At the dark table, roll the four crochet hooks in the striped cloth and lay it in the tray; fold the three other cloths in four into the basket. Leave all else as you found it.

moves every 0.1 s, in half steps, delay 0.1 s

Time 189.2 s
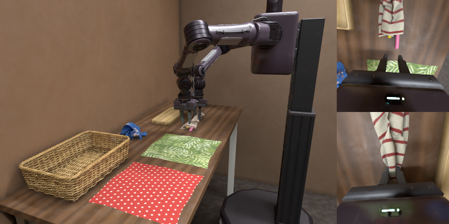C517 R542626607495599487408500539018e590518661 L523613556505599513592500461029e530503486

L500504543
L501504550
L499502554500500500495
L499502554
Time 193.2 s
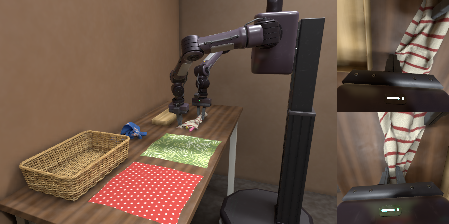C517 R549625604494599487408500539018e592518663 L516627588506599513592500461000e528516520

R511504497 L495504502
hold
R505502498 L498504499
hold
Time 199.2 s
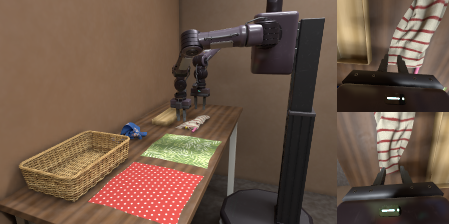C517 R548611614497600493408500539040e594508667 L518620585503600506592500461024e527510519

hold
R499506497502498501500 L501504498500498500500
R496510495502494501495 L501506498497496501500
R491516491503490499500 L501508498497492501500
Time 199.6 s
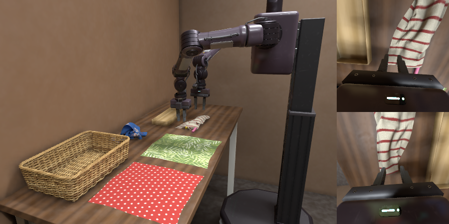C517 R547612614497600494408500538040e594508666 L518620585503600506593500462024e527510519

R489522490504488497500 L502510496496488503500
R489528487505486498500 L501512494495486502500
R487528486504486500495 L501512494495484502500
R487528486504486500500 L500512496496484503500
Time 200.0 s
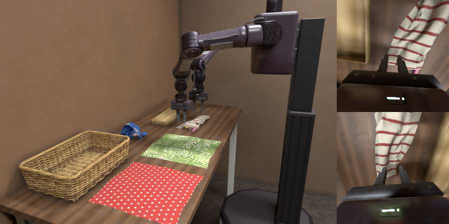C517 R544618612499600497404500528030e588511660 L518622584501600502596500473024e528512521

R489526487504486500495 L502512496497486501500
R492522489503490499500 L502510496497490501500
R494520495503494499500 L502510496497494501500
R496518498 L501510498
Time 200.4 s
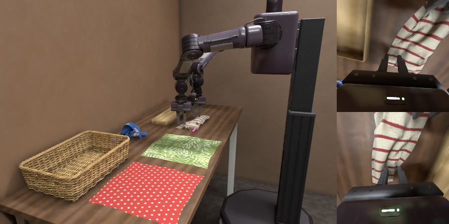C517 R542622610500600499402500520025e585513656 L518624584500600501598500480024e528514522

R501516498500498500500 L501510498
R503514499 L503510499
R503514499 L502510501
R501512498 L500508500
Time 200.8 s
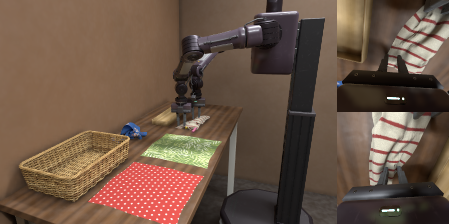C517 R542626609500600500402500519025e584516654 L518627584500600500598500481024e529516523

R500512500 L501508498
R502510501 L503506499
R503506499e497500496 L503504499
Re496496495
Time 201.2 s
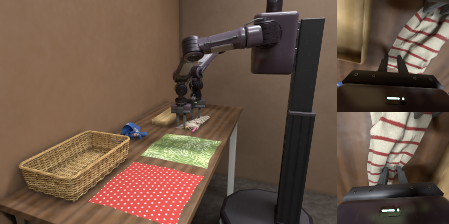C517 R541627609500600500402500519025e584516653 L517627583500600500598500481024e529516523

hold
hold
hold
hold
